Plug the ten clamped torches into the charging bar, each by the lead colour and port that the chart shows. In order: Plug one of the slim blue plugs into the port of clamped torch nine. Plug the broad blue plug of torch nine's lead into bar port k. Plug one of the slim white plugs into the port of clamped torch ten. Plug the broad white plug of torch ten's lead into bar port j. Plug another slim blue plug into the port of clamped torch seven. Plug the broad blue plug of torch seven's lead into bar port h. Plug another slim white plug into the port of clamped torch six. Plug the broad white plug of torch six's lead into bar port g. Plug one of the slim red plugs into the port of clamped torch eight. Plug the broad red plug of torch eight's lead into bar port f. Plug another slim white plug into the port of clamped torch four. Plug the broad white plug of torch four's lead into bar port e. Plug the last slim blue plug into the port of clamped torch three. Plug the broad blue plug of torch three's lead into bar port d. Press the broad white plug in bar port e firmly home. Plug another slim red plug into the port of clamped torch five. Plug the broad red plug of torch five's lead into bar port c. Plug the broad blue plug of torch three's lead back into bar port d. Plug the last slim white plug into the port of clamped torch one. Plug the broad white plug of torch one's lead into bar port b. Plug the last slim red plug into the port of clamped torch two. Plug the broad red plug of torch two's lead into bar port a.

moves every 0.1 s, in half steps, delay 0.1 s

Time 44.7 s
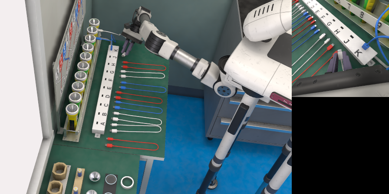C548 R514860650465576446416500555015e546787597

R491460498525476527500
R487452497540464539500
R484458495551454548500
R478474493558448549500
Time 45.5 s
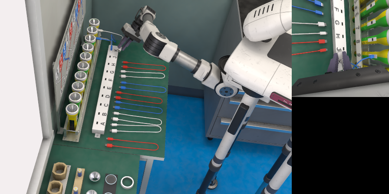C548 R507849648446579471422440483015e542775579

R475496490572448534500
R477496490576448529500
R477496490577450528500
R475506493577454522500
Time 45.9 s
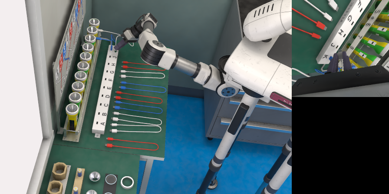C548 R501847646432573492460455420015e539778562

R475518496575458518500
R480528497556470513500
R487530500532482508500
R493520502515492504500
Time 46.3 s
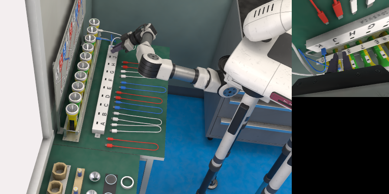C548 R496852645424565506488495401015e536788555

hold
hold
hold
hold
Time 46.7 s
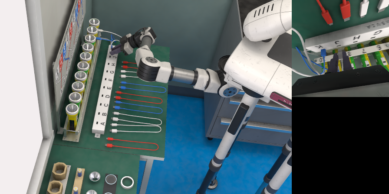C548 R496853646424564507490499400015e536789555

hold
R500504500
R500510500501500498500
R500512500
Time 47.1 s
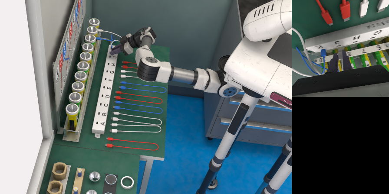C548 R496854646424564507490499400015e536789555

R500510500501498498500
R500510500
R500512500
R498514499
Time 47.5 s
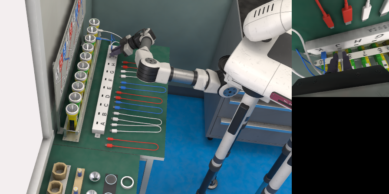C548 R496856646424565507491500400015e536791555

R500514500
R498516499
R498520499
R498522499
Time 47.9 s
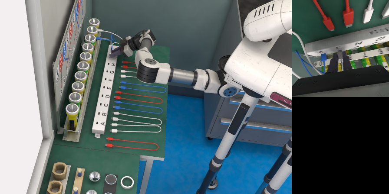C548 R496858646424564507491500400015e536792555

R498524499
hold
R498514499
R498506499
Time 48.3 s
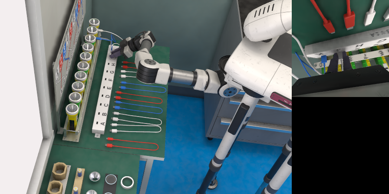C548 R496859646423564507491501400015e536793555

R500498500
R500496500
hold
hold
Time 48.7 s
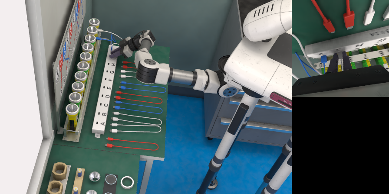C548 R496859646425565507491500400015e536792555

R500496500499500502513
hold
hold
hold
hold
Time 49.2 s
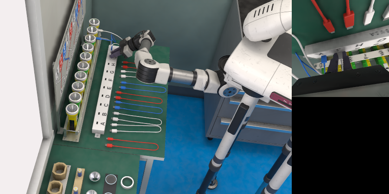C548 R496859646424565507491500400020e536792555

hold
R511494499
R528478497
R540458488488512499500
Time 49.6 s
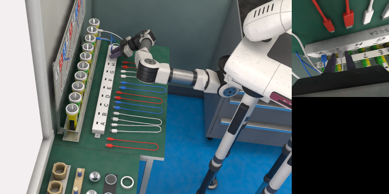C548 R497858646424565507491500400028e536792555

R543438475466528498500
R537436463446546498500
R530452455431560497500e519444456
R524474450424570496500e513480444
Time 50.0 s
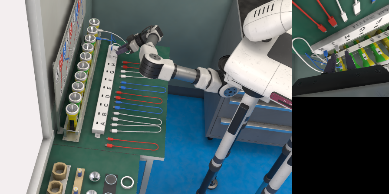C548 R506845639426567507466471411028e540776548

R520492449423574498500e511496445
R519500446423574498500e508510445
R521502448424574496500e509508446
R521502448425576495500e517492450
